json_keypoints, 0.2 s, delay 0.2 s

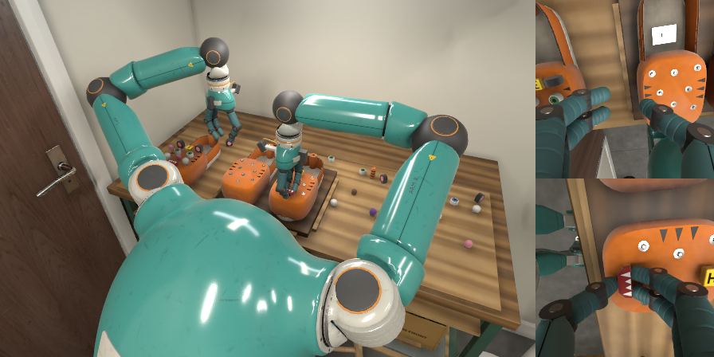R 338 67 119, 0 0 -100, 99 16 0, 12, tips 0 -15 145, 12 14 146, -12 14 146. L 378 311 183, 0 0 -100, 1 -100 0, 30, tips 0 24 145, 12 -23 146, -12 -23 146. Base. Camera -213 -284 678, 62 47 -62, 58 -81 -3
{"right": {"points": [338.4, 66.7, 239.1, 322.6, 64.1, 119.1, 354.2, 69.3, 119.1], "thumb": [0.0, -15.0, 145.1], "index": [11.5, 13.9, 146.3], "middle": [-11.5, 14.4, 146.3]}, "left": {"points": [378.2, 311.1, 303.4, 377.7, 286.1, 183.4, 377.5, 336.0, 183.4], "thumb": [0.0, 24.2, 145.1], "index": [11.5, -22.9, 146.4], "middle": [-11.5, -22.9, 146.4]}, "base": [0.0, 0.0, 0.000]}

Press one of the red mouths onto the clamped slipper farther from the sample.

{"right": {"points": [338.7, 66.2, 245.0, 320.3, 63.0, 125.0, 356.8, 69.0, 125.0], "thumb": [0.0, -17.5, 145.0], "index": [11.5, 16.4, 146.2], "middle": [-11.5, 16.9, 146.2]}, "left": {"points": [378.3, 310.7, 303.2, 377.8, 285.5, 183.2, 377.5, 335.9, 183.2], "thumb": [0.0, 24.4, 146.0], "index": [11.5, -23.1, 145.9], "middle": [-11.5, -23.1, 145.9]}}
